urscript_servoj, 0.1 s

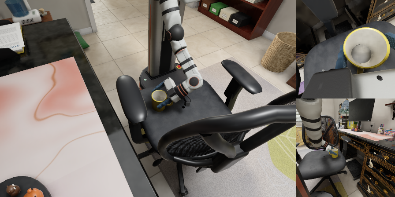R joints 28 1 35 -48 -83 119, 416 -366 578, -20 -74 -64, -97 26 1, 96. Torso joints 609. Camera 803 -657 1227, -54 32 -78, 49 87 1
servoj([0.4927, 0.0112, 0.6073, -0.8355, -1.4541, 2.0847])
rq_move(0)
set_torso([0.609])

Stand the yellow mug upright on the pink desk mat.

servoj([0.4941, 0.0118, 0.6019, -0.8376, -1.4494, 2.0901])
